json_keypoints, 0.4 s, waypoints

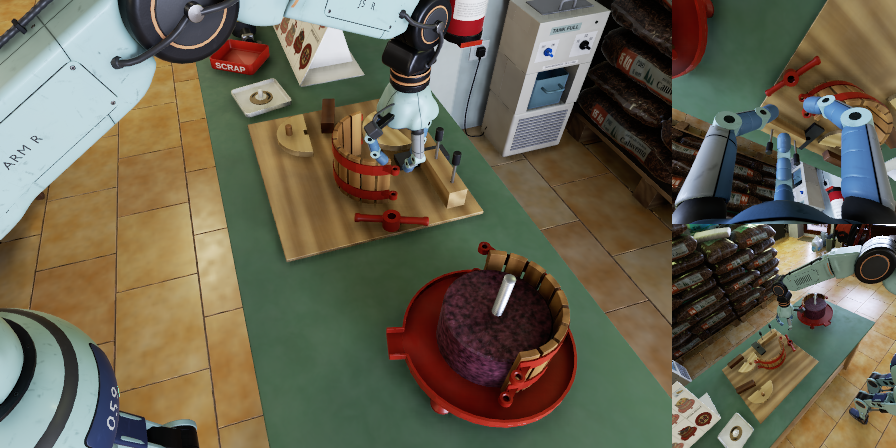R 605 240 940, 2 0 -100, -5 100 0, 40, tips 0 -16 146, 30 17 147, -29 17 146. Base. Camera 322 -356 1491, 17 65 -74, 96 -29 -3
{"arm": {"points": [603.5, 239.2, 1059.8, 607.0, 209.9, 939.7, 603.9, 269.6, 939.9], "thumb": [0.0, -16.0, 146.2], "index": [29.6, 16.8, 146.7], "middle": [-29.1, 16.9, 146.5]}, "base": [0.0, 0.0, 0.000]}

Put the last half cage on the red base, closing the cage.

{"arm": {"points": [574.3, 328.2, 1046.3, 592.7, 304.8, 926.3, 558.9, 354.0, 926.3], "thumb": [0.0, -15.9, 146.2], "index": [29.4, 17.1, 146.5], "middle": [-29.0, 16.9, 146.5]}}
